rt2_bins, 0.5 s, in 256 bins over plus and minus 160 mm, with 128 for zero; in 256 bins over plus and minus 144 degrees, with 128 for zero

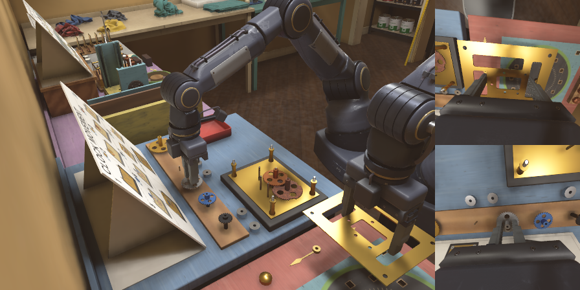R 606 -159 47, 0 -1 -100, -2 100 -1, 20. L 431 209 104, 0 0 -100, -1 100 0, 88. Base. Camera 835 442 553, -38 -74 -55, -87 48 -5

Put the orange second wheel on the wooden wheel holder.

0 118 134 160 128 128 128 209 128 128 128 128 128 128 75 128 128 128
